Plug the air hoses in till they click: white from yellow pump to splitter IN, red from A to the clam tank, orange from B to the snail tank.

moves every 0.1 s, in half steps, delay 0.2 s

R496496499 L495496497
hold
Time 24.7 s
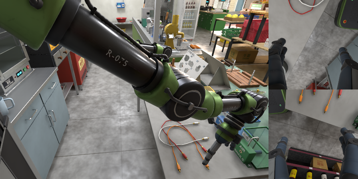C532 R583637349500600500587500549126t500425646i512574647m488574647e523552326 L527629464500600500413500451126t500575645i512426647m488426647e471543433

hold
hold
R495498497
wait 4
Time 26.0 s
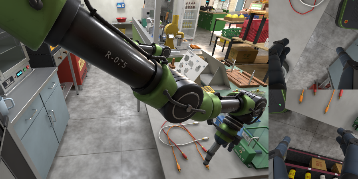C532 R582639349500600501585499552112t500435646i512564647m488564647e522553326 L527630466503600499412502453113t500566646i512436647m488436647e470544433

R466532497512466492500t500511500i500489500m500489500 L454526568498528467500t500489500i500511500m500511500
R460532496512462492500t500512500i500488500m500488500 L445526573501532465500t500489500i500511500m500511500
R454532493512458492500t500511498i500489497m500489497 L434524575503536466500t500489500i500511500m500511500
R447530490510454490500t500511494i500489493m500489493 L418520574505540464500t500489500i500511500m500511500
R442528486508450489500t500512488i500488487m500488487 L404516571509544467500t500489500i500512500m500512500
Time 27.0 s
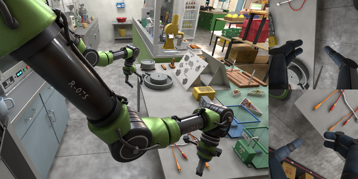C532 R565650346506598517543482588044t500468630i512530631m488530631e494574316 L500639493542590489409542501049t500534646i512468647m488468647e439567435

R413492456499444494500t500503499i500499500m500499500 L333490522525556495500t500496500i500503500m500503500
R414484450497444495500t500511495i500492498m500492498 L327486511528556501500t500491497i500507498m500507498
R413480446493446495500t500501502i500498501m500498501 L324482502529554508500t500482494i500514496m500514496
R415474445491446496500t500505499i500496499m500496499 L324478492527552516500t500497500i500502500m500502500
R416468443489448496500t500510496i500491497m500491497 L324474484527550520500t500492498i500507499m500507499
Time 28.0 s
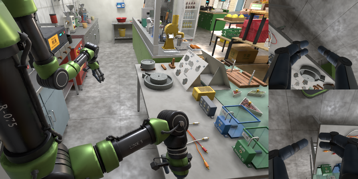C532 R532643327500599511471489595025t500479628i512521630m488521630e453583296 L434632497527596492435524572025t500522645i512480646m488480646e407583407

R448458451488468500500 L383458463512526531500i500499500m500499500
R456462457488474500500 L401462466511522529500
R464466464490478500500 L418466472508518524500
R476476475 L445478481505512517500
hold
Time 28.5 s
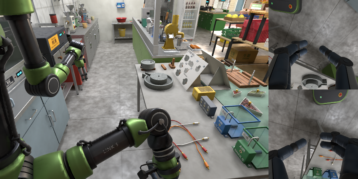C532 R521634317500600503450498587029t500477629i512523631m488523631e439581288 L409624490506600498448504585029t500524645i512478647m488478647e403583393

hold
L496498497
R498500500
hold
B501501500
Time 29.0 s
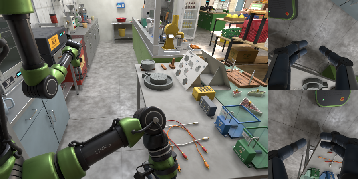C532 R519632315500600500446500584029t500477629i512523631m488523631e436580286 L403622488500600500451500587029t500524645i512478647m488478647e403583389

B504504498
B508508497
B513512495
B518516493
B522520491
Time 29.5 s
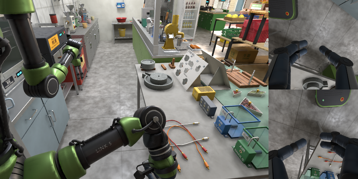C532 R520632316500600501447499585029t500477629i512523631m488523631e436580288 L405622490500600500451500587029t500524645i512478647m488478647e404583391

B526524490
B530527488
B534531487
B538534485
B541537484
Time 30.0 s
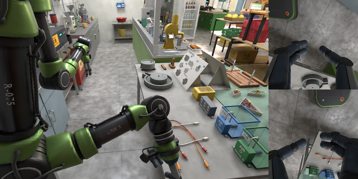C532 R525632329500600500450499587029t500477629i512523631m488523631e439580302 L416622507500600500455500589029t500524645i512478647m488478647e410583406

B544540483
B547543482
B550545480
B552546479
B554548479
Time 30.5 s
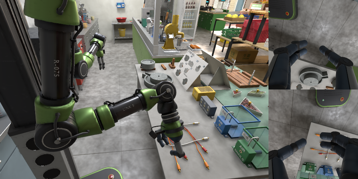C532 R534632351500600501455500589029t500477629i512523631m488523631e447580328 L436622536500600500460500592029t500524645i512478647m488478647e424583434

B556550479
B557551478
B557551477
B558552477
B558552478
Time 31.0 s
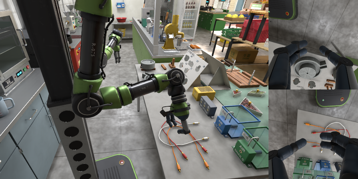C532 R548632378500600500462500593029t500477629i512523631m488523631e459580361 L465622569500600500467500594029t500524645i512478647m488478647e444583468

B558552478
B557551478
B557550478
B555549478
B553547479
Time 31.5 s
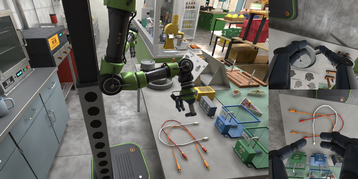C532 R564632405500600500470500595029t500477629i512523631m488523631e474580395 L497622602500600500475500597029t500524645i512478647m488478647e468583503

B550546480
B548543481
B546541482
B543538484
B539536485
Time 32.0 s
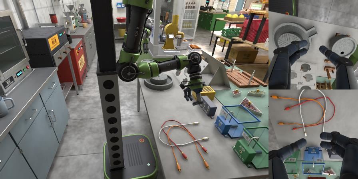C532 R581632427500600500477500597029t500477629i512523631m488523631e491580424 L528622629500600499482501598029t500524645i512478647m488478647e493583533

B535533486
B532529487
B528525489
B524521491
B519518493
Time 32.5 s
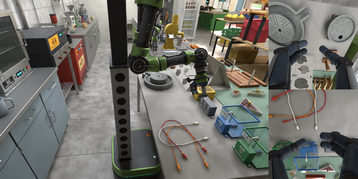C532 R594632443500600500482500598029t500477629i512523631m488523631e504580445 L552622647500600499487501599029t500524645i512478647m488478647e512583553

B515514494
B510510495
B506505497
hold
hold
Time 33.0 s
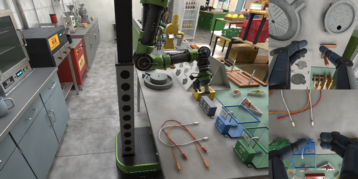C532 R599632449500600500484500599029t500477629i512523631m488523631e511580455 L562622654500600499490501599029t500524645i512478647m488478647e522583563

hold
hold
hold
hold
R500502500 L500504500
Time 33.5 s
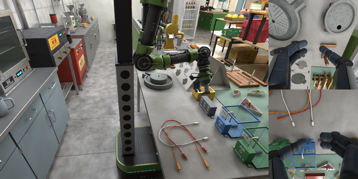C532 R599632448500600501484499599029t500477629i512523631m488523631e511580455 L562622654500600500490500599029t500524645i512478647m488478647e522583563

R498514500e500514500 L498512500e500514500
R498530498e500532500 L496528497e500532500
R496550497e500548500 L496548497e500548500
R498564500e500556500 L498564498e498556498
R498566500e500558500 L500568500e498558498
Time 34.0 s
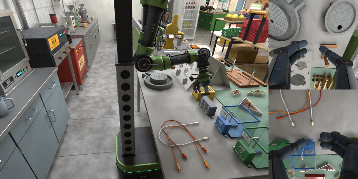C532 R600635449500600500484500599029t500477629i512523631m488523631e511581455 L562625654500600500490500599029t500524645i512478647m488478647e522585563

R498564500e500558500 L500566500e500558500
R498560500e500558500 L500560500e500558500
R498558500e500558500 L498558500e500558500
R498558500e500558500 L498556500e500558500
R498552500e500558500 L498550500e500558500
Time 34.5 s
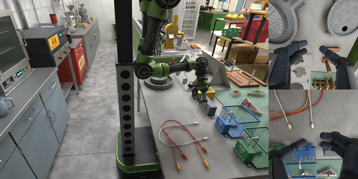C532 R599648449500600500484500599029t500477629i512523631m488523631e511593455 L562638654500600500490500599029t500524645i512478647m488478647e522596563

R498540498e500556500 L498540500e502556502
R498524498
hold
R500502500
hold
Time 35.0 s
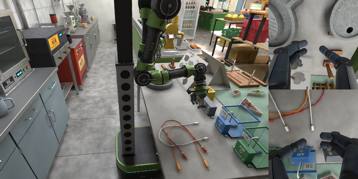C532 R599656449500600500484500599029t500477629i512523631m488523631e511604455 L562646654500600500490500599029t500524645i512478647m488478647e522607563

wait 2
R500518498
R502536498500500502500
R506568499499498504500
R511590498
R513604498499496504500
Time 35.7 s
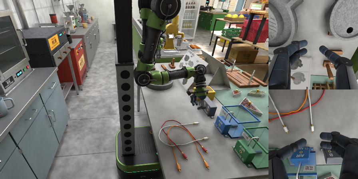C532 R600659449499600500484500599029t500477629i512523631m488523631e512604456 L562646654500600500490500599029t500524645i512478647m488478647e522608563

R513604498499498504500
R509588498499498504500
R506568499
R502540498500498502500
hold
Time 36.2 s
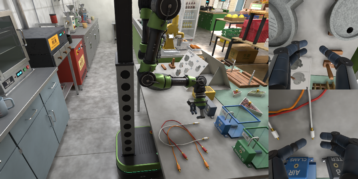C532 R602678448496600500483500599029t500477629i512523631m488523631e517606456 L562646654500600500490500599029t500524645i512478647m488478647e522608563

hold
hold
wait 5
R498512498500502500500t500501500i500499500m500499500
R499528496t500505498i500496499m500496499
R499546494500504500500t500502499i500498499m500498499
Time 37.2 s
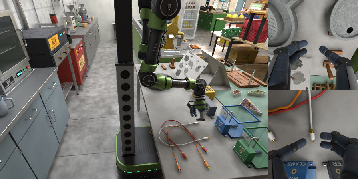C532 R603682448495600499482500598029t500477629i512523631m488523631e519606456 L562646654500600500490500599029t500524645i512478647m488478647e522608563

R501556494500504500500t500506497i500495498m500495498
R501554494t500499501i500500501m500500501
R501544496
R498528498
hold
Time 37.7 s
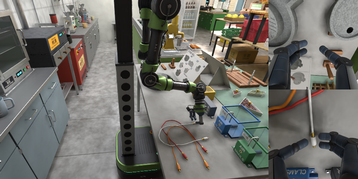C532 R603690448495600499484500599020t500481627i512519629m488519629e522607457 L562646654500600500490500599029t500524645i512478647m488478647e522608563

hold
hold
hold
Rt500505500i500495500m500495500
hold
Ri500495500m500495500
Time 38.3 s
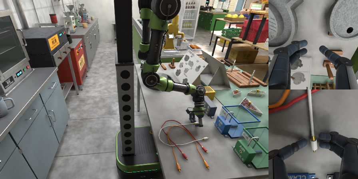C532 R603694447495600499484500599024t500479629i512520631m488520631e523607457 L562646654500600500490500599029t500524645i512478647m488478647e522608563

Rt500505500i500495499m500495499
Rt500505501i500495500m500495500
Rt500505500i500495500m500495500
Rt500499500i500495500m500500499
Rt500502499i500499500m500499499
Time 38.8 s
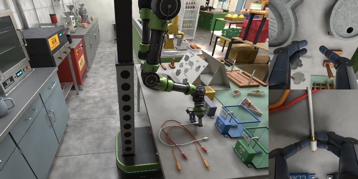C532 R603694447495600499484500599011t500485630i512513631m488514631e523607457 L562646654500600500490500599029t500524645i512478647m488478647e522608563

Rt500510494i500494496m500493496
Rt500518488i500490493m500487493
Rt500522483i500485490m500482490
Rt500520484i500485490
R500488502t500519486
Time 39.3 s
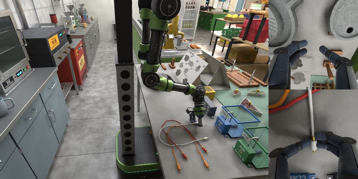C532 R603694447495600499484500599007t500488629i512511630m488513631e523607457 L562646654500600500490500599029t500524645i512478647m488478647e522608563

R501470506
R501440515t500517487
R503410527500502498500
R503404558
R503422598
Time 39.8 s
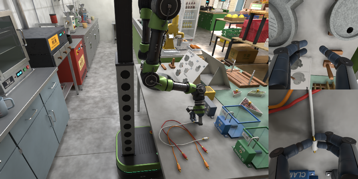C532 R603690448495600499484500599005t500490627i512511630m488514631e522607457 L562646654500600500490500599029t500524645i512478647m488478647e522608563

R504454633500502500500
R504480656500504500500
R506494664
R506502668502504500500
R505504670502504498500
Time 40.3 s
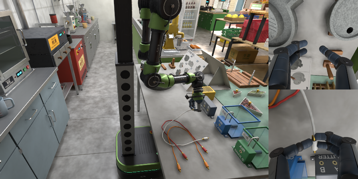C532 R604677467497600499486501599005t500490626i512511630m488514631e524607454 L562646654500600500490500599029t500524645i512478647m488478647e522608563

R503504670
R503502670502504498500
R503502670
R511512659502504498500
R524526639
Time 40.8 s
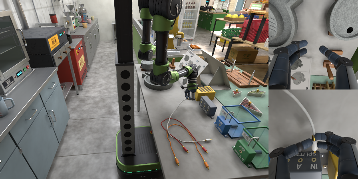C532 R605677500498600498488501599005t500490626i512511630m488514631e541608462 L562647654500600500490500599029t500524645i512478647m488478647e522608563

R534538605502504500500
R538542565
R531534531
R518522510
hold
